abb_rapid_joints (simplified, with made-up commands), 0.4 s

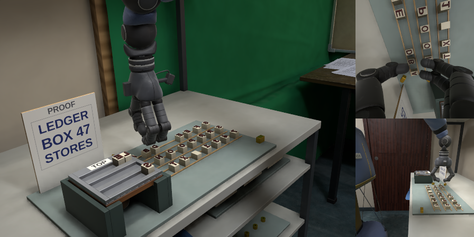R joints 123 21 -127 100 -61 25 -7, 793 -89 66, 1 0 -100, -99 14 -1, 23, tips 0 -24 159, 15 22 160, -15 22 161. Torso joints 555. Base. Camera 125 316 421, 74 -56 -37, -62 -79 -5
MoveAbsJ [122.9,21.2,-126.6,99.8,-61.4,25.4,-6.8], v10, fine, tool0;
g_MoveTo 22.6;
Set_thumb [0.0,-23.5,158.6];
Set_index [15.2,21.6,160.4];
Set_middle [-15.2,21.5,160.5];
Set_torso [555.3];
Set_base [0.0,0.0,0.0];

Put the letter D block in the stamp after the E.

MoveAbsJ [119.2,22.4,-126.0,97.7,-62.8,23.0,-19.7], v150, fine, tool0;
g_MoveTo 22.8;
Set_thumb [0.0,-23.7,158.7];
Set_index [15.2,21.7,160.3];
Set_middle [-15.2,21.6,160.4];
